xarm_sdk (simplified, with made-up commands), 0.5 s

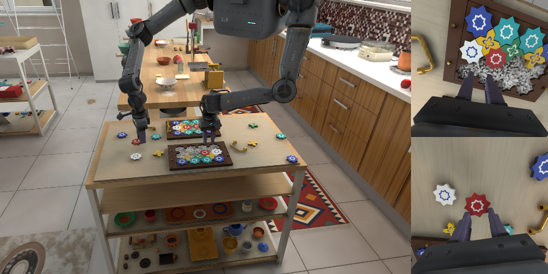R 435 -308 64, 0 0 -100, -48 -88 0, 39. L 253 -28 66, 0 0 -100, 77 -64 0, 28. Base. Camera 1217 621 785, -70 -49 -51, -58 81 2
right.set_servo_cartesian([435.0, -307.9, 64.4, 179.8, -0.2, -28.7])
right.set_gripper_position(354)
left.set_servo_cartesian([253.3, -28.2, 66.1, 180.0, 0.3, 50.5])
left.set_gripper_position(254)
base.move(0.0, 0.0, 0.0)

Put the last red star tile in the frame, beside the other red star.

right.set_servo_cartesian([389.4, -209.1, 69.2, 179.8, -0.2, 1.9])
right.set_gripper_position(309)
left.set_servo_cartesian([104.4, -10.3, 68.6, 180.0, 0.0, 75.6])
base.move(0.1, 0.2, 0.0)
